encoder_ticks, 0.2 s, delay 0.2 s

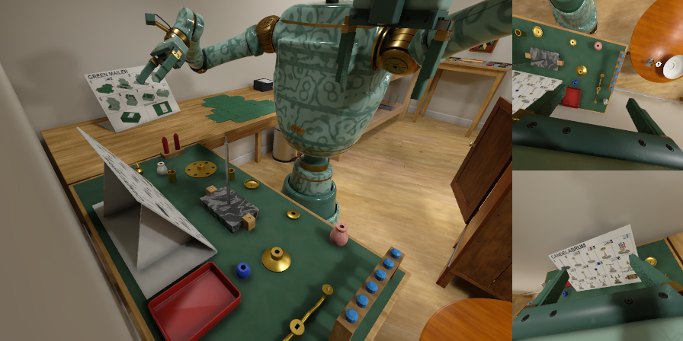R joints 59 52 -37 125 73 -92 -95, 552 -224 386, 79 22 -57, 8 -96 -26, 110. L joints 142 59 -112 103 161 -128 87, 422 330 460, 0 0 -100, 0 100 0, 110. Torso joints 352. Base. Camera 830 487 546, -59 -60 -54, -73 69 3
2719,2635,1622,3468,2882,999,969,110,3659,2721,769,3214,3883,592,3042,110,352,0,0,2048

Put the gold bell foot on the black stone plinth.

2647,2661,1688,3493,3077,759,1018,110,3658,2721,769,3214,3882,593,3042,110,353,0,0,2048
